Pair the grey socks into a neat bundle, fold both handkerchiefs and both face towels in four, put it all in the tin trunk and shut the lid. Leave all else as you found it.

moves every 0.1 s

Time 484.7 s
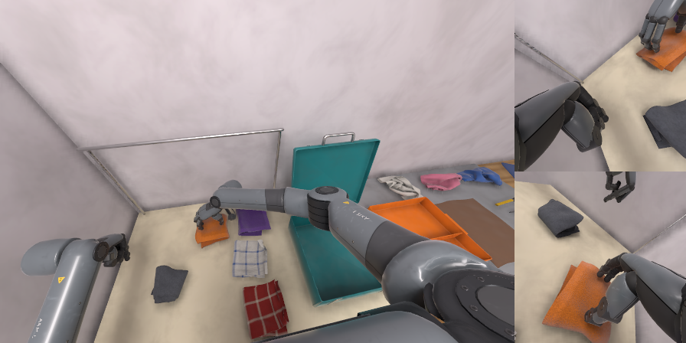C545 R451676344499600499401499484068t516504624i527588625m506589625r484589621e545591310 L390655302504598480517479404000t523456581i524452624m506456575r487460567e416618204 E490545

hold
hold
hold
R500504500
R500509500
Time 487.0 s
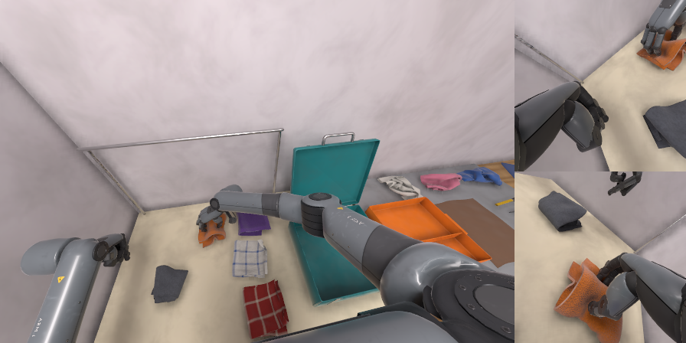C545 R450683344498600500401498484046t517517624i526579625m506580625r484580621e541594308 L390655302504598480518479404000t523456581i524452624m506456575r487460567e416618205 E490545

Rt500492500i500504500m500503500
Rt500494500i500504500
Rr500501500
Rt500499500i500501500m500501500r500498500
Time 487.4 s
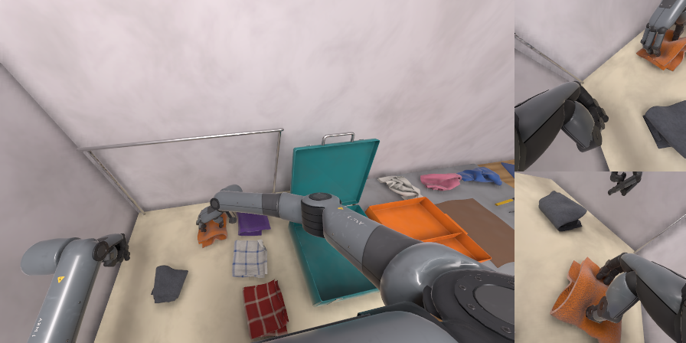C545 R451683344498600500401498484056t517510624i527582625m506582624r484582621e540594308 L390655302504598479518479404000t523456581i524452624m506456575r487460567e416618205 E490545

Rt500506500i500497500m500499500r501494500
Rt500512499i500494500m500497500
Rt501518498i499491499m500495500
Rt501517498i499490499m500494500r500497500
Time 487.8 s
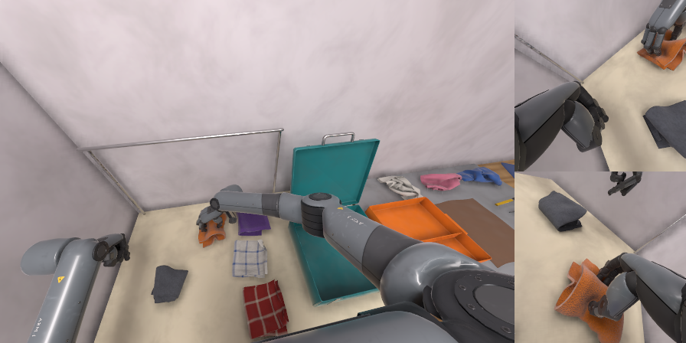C545 R450683344498600500401498484039t517522623i526577624m506579624r485576621e541594308 L390655302504598479518479404000t523456581i524452624m506456575r487460567e416618205 E490545

Rt501512498i499491499m500494499r500496500
Rt500506499m500495499r500495500
Rt500502500m500496500r501494500
hold
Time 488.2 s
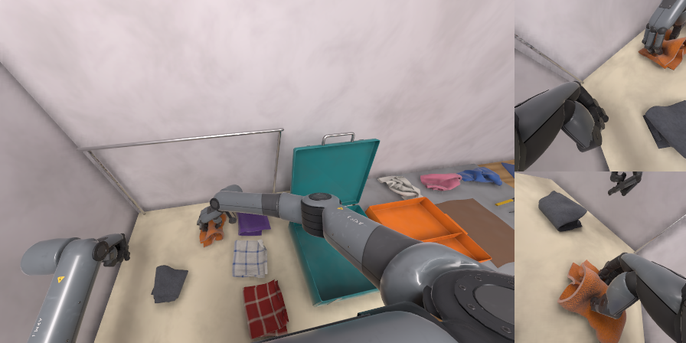C545 R450683344498600500401498484031t517526622i526573624m506574624r485571621e540594308 L390655302504598479518479404000t523456581i524452624m506456575r487460567e416618205 E490545

hold
Rt500504500i500495500m500497500r500497499
Rt501510498i499492499m500495500
Rt501514496i499490498m500494499
Rt501514496i499489498m500494499r500497500
